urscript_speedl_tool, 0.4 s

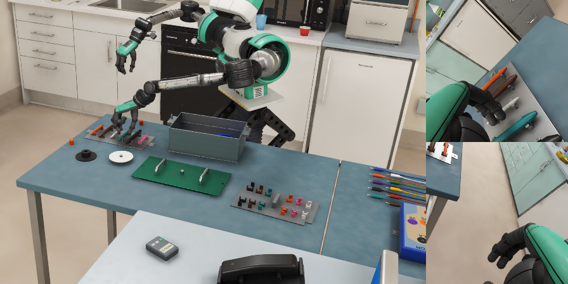R -351 778 2245, 1 100 0, -74 0 -67, 25, tips 15 27 125, 24 67 126, 6 66 125, -10 40 66, -21 39 60. L -292 858 1782, -10 99 -12, 95 5 -32, 26, tips 15 -26 124, 24 -67 126, 7 -67 125, -10 -40 66, -21 -39 60. Base. Camera 1750, 3 45 89, 100 -6 0

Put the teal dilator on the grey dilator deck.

speedl(in_tool([0.000, 0.000, 0.000, 0.00, 0.00, 0.00]), a=5) # right
rq_move(189) # right
set_thumb([0.000, 0.000, 0.000]) # right
set_index([0.000, 0.000, 0.000]) # right
set_middle([0.000, 0.000, 0.000]) # right
set_ring([0.000, 0.000, 0.000]) # right
set_little([0.000, 0.000, 0.000]) # right
speedl(in_tool([0.004, 0.003, 0.037, 0.00, 0.00, 0.00]), a=5) # left
rq_move(223) # left
set_thumb([0.000, -0.011, 0.000]) # left
set_index([0.001, 0.017, -0.001]) # left
set_middle([0.000, 0.011, 0.000]) # left
set_ring([0.000, 0.000, 0.000]) # left
set_little([0.000, 0.000, 0.000]) # left
set_base([0.000, 0.000, 0.000])
